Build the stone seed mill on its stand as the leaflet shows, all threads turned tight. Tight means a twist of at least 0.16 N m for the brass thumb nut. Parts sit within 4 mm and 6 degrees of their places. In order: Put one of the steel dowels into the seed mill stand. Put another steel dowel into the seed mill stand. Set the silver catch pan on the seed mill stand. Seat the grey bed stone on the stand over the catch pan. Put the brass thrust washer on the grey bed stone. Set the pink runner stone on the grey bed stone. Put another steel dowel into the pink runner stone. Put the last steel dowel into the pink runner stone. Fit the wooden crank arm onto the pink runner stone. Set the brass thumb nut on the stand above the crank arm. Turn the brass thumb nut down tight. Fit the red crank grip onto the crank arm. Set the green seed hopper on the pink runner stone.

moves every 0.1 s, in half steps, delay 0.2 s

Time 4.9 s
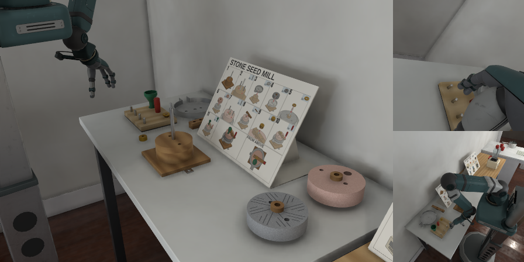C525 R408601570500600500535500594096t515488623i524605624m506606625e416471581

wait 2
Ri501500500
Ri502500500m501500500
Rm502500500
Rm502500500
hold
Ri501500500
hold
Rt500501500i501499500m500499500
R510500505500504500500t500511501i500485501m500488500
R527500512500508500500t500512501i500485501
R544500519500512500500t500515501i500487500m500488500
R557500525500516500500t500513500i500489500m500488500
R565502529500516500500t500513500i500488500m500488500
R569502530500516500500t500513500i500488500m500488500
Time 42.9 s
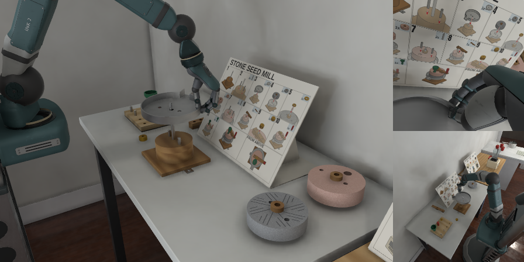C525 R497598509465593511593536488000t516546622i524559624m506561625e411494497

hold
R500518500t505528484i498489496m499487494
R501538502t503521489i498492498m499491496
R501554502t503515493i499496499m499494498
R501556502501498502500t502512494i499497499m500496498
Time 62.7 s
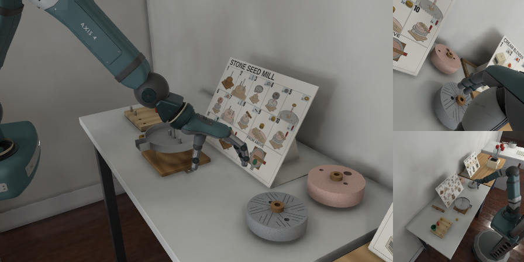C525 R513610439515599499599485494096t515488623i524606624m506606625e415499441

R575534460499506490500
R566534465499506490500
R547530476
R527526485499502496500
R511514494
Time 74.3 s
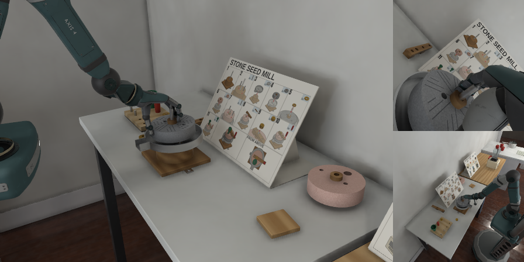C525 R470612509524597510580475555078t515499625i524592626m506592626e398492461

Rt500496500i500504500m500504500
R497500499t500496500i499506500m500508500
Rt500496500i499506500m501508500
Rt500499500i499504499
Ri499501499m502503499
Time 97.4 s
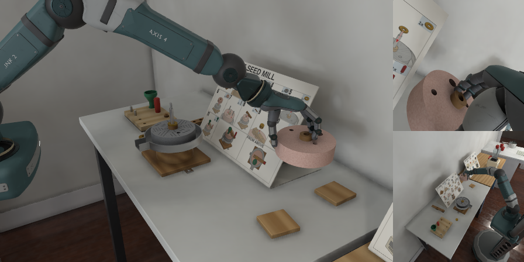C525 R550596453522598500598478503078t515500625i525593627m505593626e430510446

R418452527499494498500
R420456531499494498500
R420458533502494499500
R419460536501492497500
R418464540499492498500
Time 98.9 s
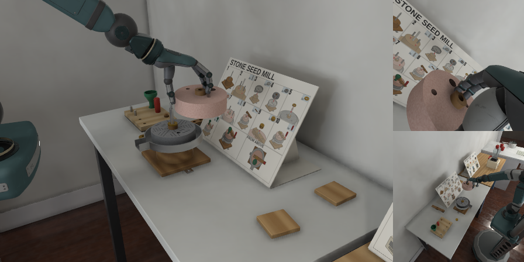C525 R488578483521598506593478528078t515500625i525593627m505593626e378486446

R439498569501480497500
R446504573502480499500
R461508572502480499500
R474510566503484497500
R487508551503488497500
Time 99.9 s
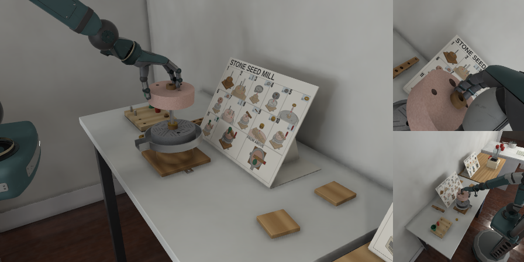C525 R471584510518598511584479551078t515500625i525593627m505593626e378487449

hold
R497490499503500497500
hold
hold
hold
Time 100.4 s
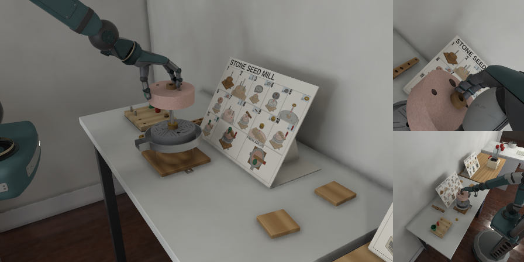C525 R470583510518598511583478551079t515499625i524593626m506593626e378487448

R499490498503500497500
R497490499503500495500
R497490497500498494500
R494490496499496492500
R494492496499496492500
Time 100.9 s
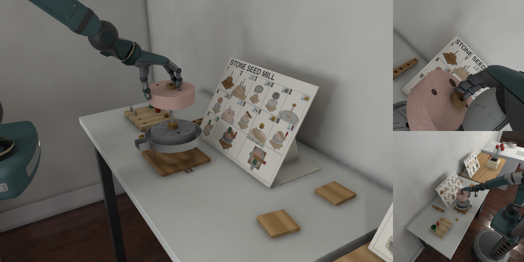C525 R471583510520597512583477551079t515499625i524593626m506593626e377487448

R494492496497496492500
R496492495497496492500
R496492495499496492500
R494496496499496492500
R495500497
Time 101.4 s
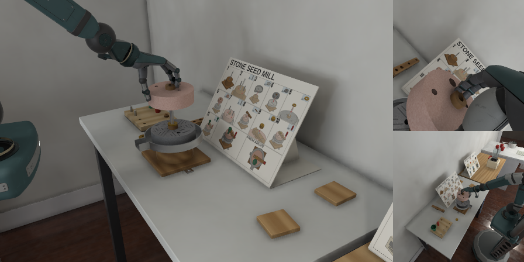C525 R470584509524597510580475555079t515499625i524593627m506593626e377486448

R497504499
R497506499
R497510497
R497510499
R497510499
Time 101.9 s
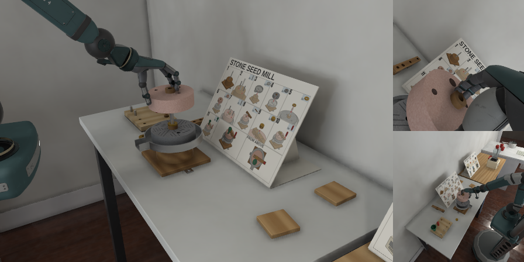C525 R470587508525596509578474556079t515499625i524593627m506593626e379487449

R497506499
hold
hold
hold
hold
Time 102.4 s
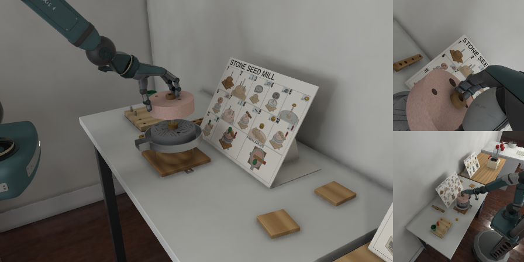C525 R470591508526596509578474556079t515499625i524593627m506593626e381487451

hold
hold
R496488499t501542496i494480500m505485498
hold
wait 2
R497504499
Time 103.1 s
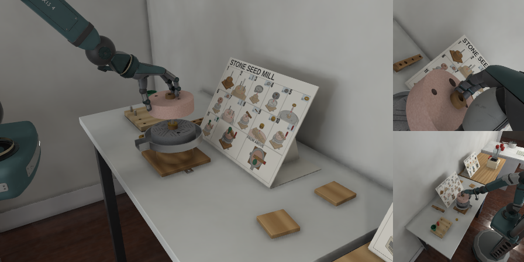C525 R470591508526596509578474556079t515499625i524593627m507593626e381487450

R497518499
R497528499
R500530500
R497530499
R497528499
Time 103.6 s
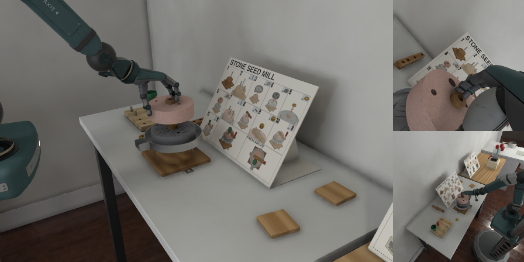C525 R470597508526596509578474556079t515499625i524593626m507593626e386488454

R497520499
R497512499
R497506499
R496502499
hold
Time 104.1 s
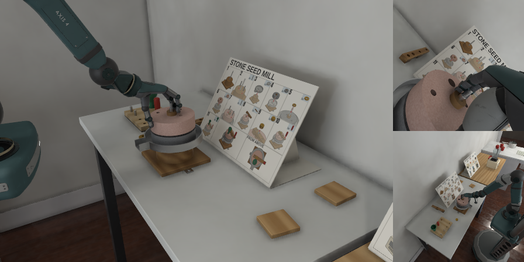C525 R470605508526596509578474556079t514499625i524593626m507593626e392490458

R497496499
Rt504542496
hold
R500504500500500500500t503532499i497485501m503489499
Rt500511501i498495501m501496500
R498500501t500499500i500501500m500501500
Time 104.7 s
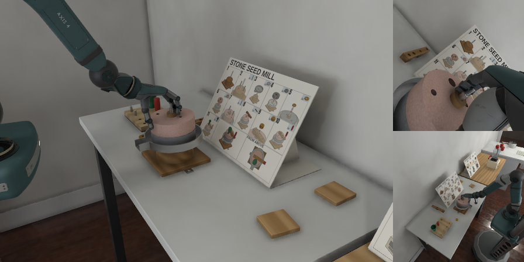C525 R470606508526596509578473556079t514499625i524594626m507593626e393490458

R498500501t500497500i499503500m500503500
hold
R497498499
hold
R500498500
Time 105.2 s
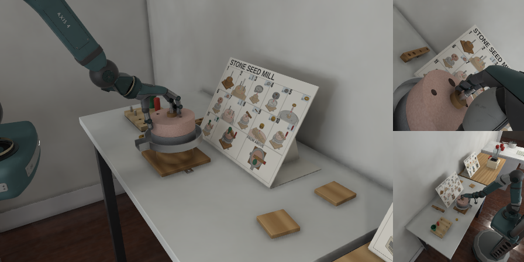C525 R470606508526596509578473556086t514496625i524598626m507596626e393490458

hold
Ri500499501
hold
R500496500t500495499i500504499m501508500
R497480499t500493498i500506498m500512499
R496462501500498500500t501503500i500500499m499496499
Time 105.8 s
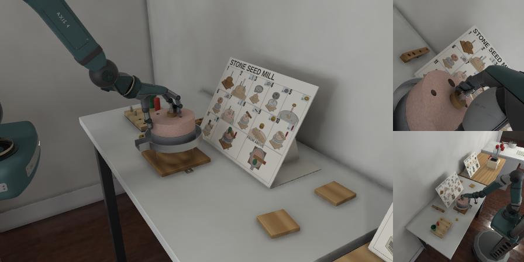C525 R470605508526596509578473556088t514495625i524598627m507598626e392490458

R489448516500494500500t501514500i500490499
R482444535499490503500t501515501i500488500m499489500
R470462563497484505500t500513500i500489500m500488500
R462482587498480507500t500512500i500488500m500488500
R459500598498478507500t500512500i500488500m500488500
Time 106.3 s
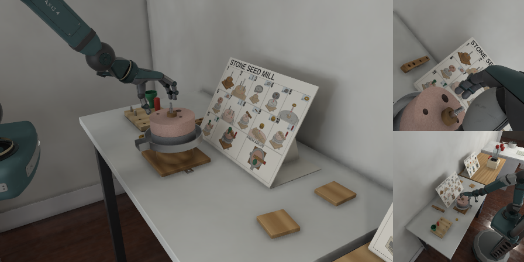C525 R466594516524597510574475562070t515506624i524590625m506593625e383488453

R456508601496478508500t500512500i500489500m500488500
R453514600497478509500t500510500i500488500m500488500
R453518600497480509500t500509500i500488500m500488500
R453520600495482510500t500509500i500489500m500488500
R453522600494482508500t500503500i500494500m500495500
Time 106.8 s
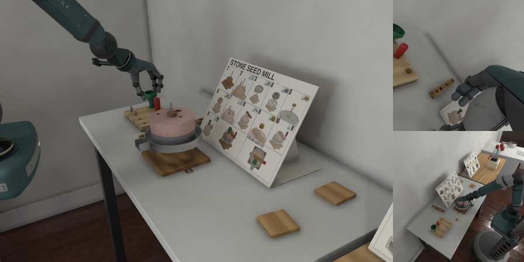C525 R454596541515598510562483576035t515522624i524571626m506573625e388490463

R453524600494482508500t500503500i500497500m500495500
R453526600494484508500i500498499m500498499
R455526597494486508500t501510497i500494498m500494498
R455528597496486506500t500504499i500498499m500498499
R456532595496486506500t501509498i500496499m500496499
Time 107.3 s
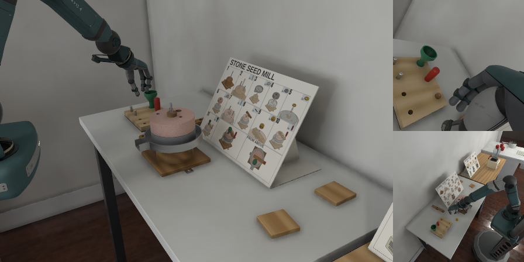C525 R443602567505600505551493586021t515528624i524563625m506565625e392497479

R455534593496488506500t500499501i500502501m500501501
R458534588496488506500t500505499i500499500m500498500
R463536578497490503500t499495501i500504501m500503501
R474532555499494503500
R483526531500496500500
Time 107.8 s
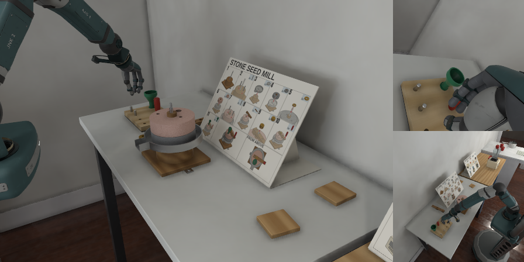C525 R432611591500600500541500591013t516534623i524562625m506562624e394508496

R492514513t500497501
hold
hold
R497500499500500500500
R500502500
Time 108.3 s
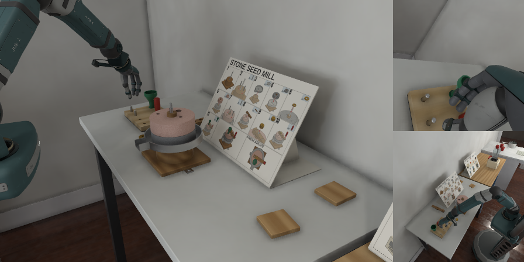C525 R430615595500600500539500592021t515529624i524565625m506565625e394512500

R501520502
R502540506
R501560508
R502568506t500506500i500496500m500496500
R501558502
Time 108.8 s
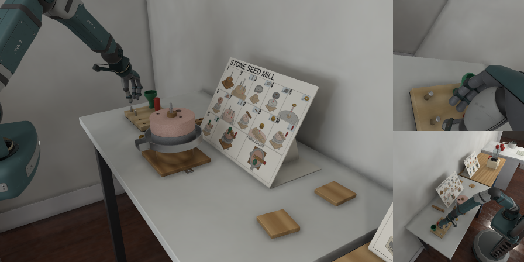C525 R430623596500600500539500592021t515529624i524565625m506565625e395516504

R500542500i500496500m500495500
R500524500t500505500i500495500m500495500
R500508500t500504500m500496500
Rt500504500i500495500m500495500
Rt500505500i500495500m500495500
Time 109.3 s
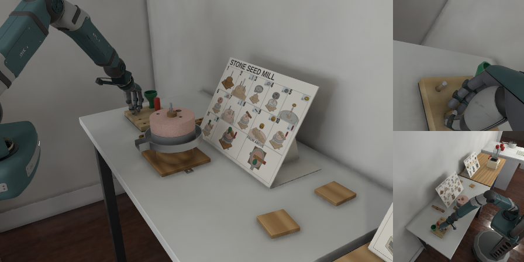C525 R430633597500600500539500592007t515536625i524558625m506558625e397521508

Rt500505500i500495500m500495500
Rt500501500i500499500m500499500
Rt500505498i499498499m500499499
Rt500506497m500498498
Rt501508498i499496499m500496499
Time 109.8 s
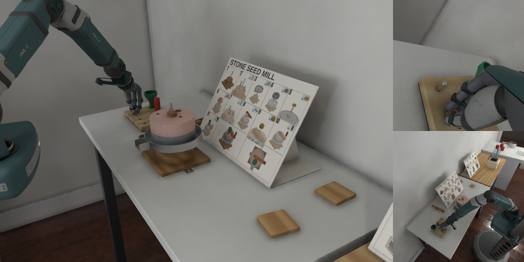C525 R430633596500600500539500592003t515538625i524555626m506555626e397521508

Rm500496499
hold
R502502499t500507498
hold
hold
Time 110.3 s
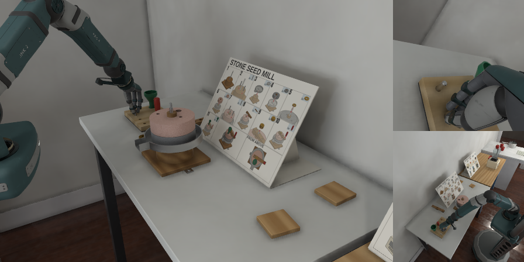C525 R430633596500600500539500592001t516539625i524555626m506555626e397521508

hold
R500482500
R501462497
R507446483500502500500
R515440463500506500500
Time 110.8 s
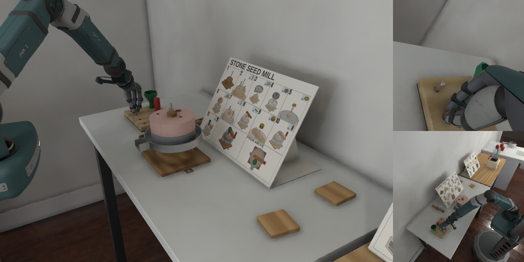C525 R430629596500600500539500592001t516539625i524555626m507555626e396519506

R526442441500510500500
R537446420500512500500
R539450409500514500500
R542452406498516501500
R544456405498516501500
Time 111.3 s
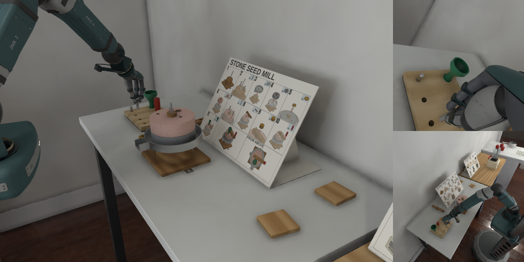C525 R437614579500600501547499588001t516539625i524555626m507555626e395505492

R543458403498516501500
R545460403500518500500
R545460401500518500500
R547462400498520501500
R547464400498520501500
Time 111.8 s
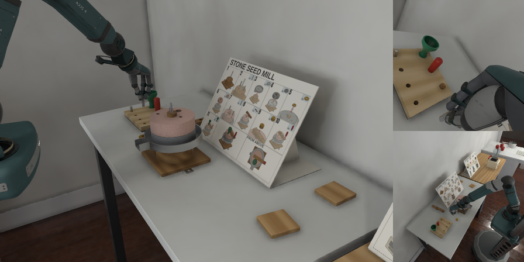C525 R448603554500600501561499580001t516539625i524555626m507555626e393495474

R547466400498522501500
R547468400498522501500
R545474401498522501500
R543482408499520498500
R535494429499516498500
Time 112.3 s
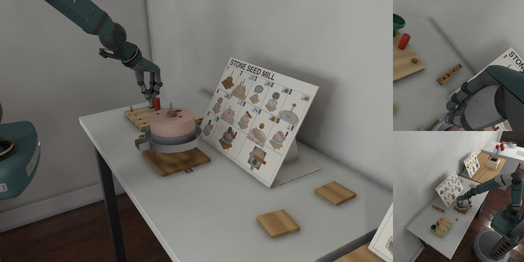C525 R459594529500600500575500566001t516539625i524555626m507555626e387489459

R525504454498512501500
R515504476
hold
hold
hold
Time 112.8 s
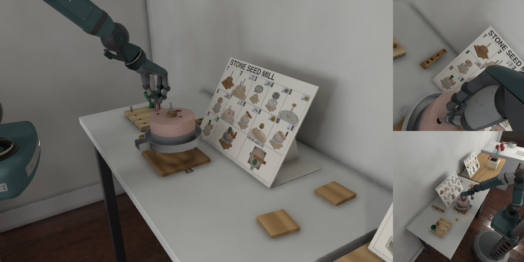C525 R464594518500600500581500559001t516539625i524555626m507555626e386489456

hold
hold
R500508500m500496498
R500518500
R498520501
R497520499
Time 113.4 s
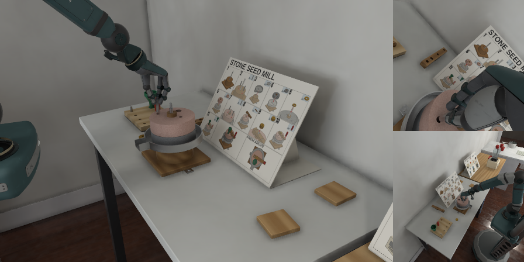C525 R464596518500600500581500559001t516539625i524555626m507555626e387489457

R497520499
R499522498
R500514500
hold
hold
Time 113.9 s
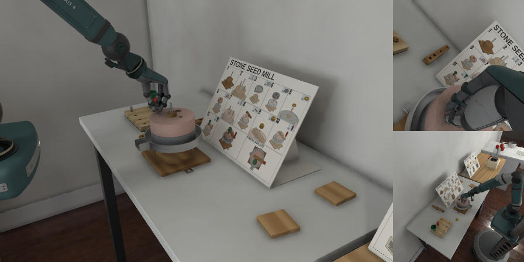C525 R464601518500600500581500559001t516539625i524555626m507555626e390490459

R496500489500502500500t500508497i499495498m499495497
R494500475500504500500t500511496i499494498m499493497
R494500462500506500500
R499500454500508500500t500508497i499496498m500495498
R509500453500510500500m500497498
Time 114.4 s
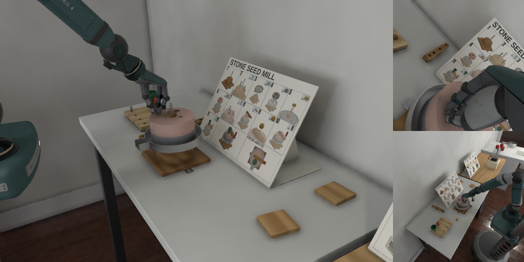C525 R463601513500600500582500557000t516540624i524555626m506553625e388489456

R520500453500512500500m500499499
R530498458500512500500
R540498463500512500500
R547500471500512500500
R549500482500508500500t501509497i498495498m500498499
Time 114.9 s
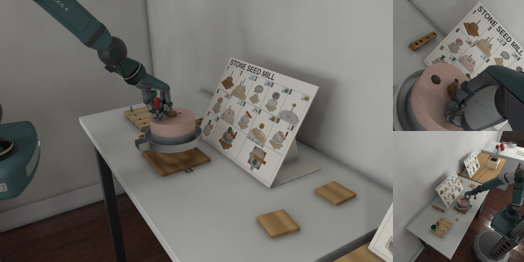C525 R468601502500600500588500548000t515540624i524555625m506552624e388489454

R548500492499506498500
R545500502499504498500i498494498m500497499
R534500506t501509497
R523500505
R511500503
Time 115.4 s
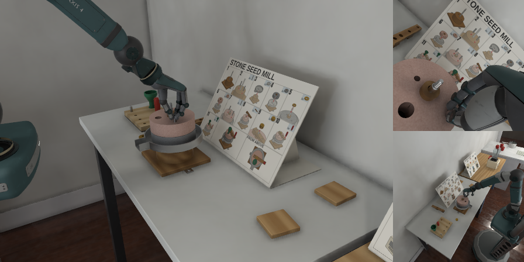C525 R480601501500600500590500543000t515541624i524555626m506552624e395491456

hold
hold
hold
Rt500507498i499495498m500499499
Rt500500499i499500499m500504500
Rt500492500i500506500m500510501
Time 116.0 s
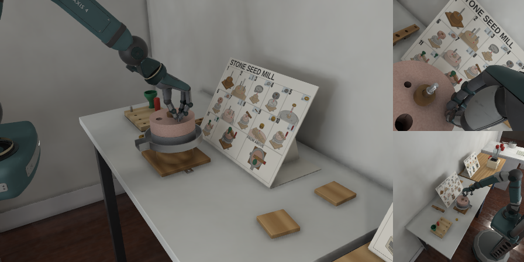C525 R481601501500600500590500543000t515541624i524556626m506552624e396491457

Rt500489500i500507500m500511501
Ri500507500m501511502
Ri500504500m500505501
hold
hold
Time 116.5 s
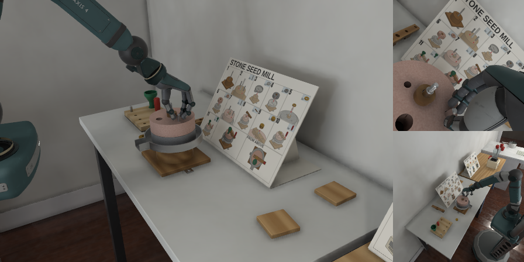C525 R481601501500600500590500543017t515531624i524563625m506564625e396491457

hold
Ri500499500
hold
hold
hold
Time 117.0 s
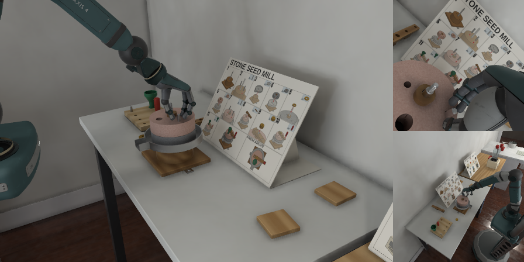C525 R481601501500600500590500543019t515530624i524564625m506564626e396491457

Rm500499499
R500496500
R500480500
R497462505t500499500i500501500m500501500
R486446522500494500500
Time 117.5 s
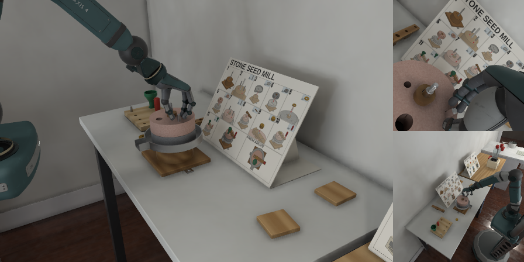C525 R481600501500600500590500543019t515530624i524563625m506563625e395491456

R475440544500488500500
R462454570500482500500i500501500
R453478587501478502500
R450496595501476502500
R446504596500476500500
